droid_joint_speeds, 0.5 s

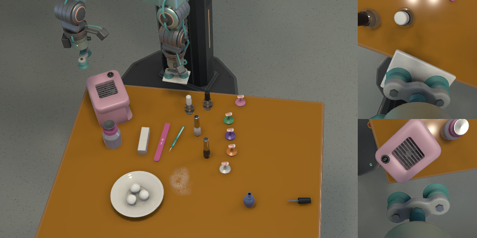R joints 132 -5 59 80 60 -46 63, 528 36 245, 1 4 -100, 91 41 3, 40. L joints 149 -6 -6 141 -9 -8 27, 360 246 98, 1 -1 -100, 46 -89 2, 0. Torso joints 571. Camera 1433 943 1528, -51 -34 -79, -48 88 -6

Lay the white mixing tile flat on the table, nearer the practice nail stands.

[0.00, 0.01, 0.01, 0.02, 0.00, 0.01, 0.01, 0.00, -0.04, 0.42, -0.56, -0.24, 0.06, -0.18, -0.68, 1.00, 0.000]
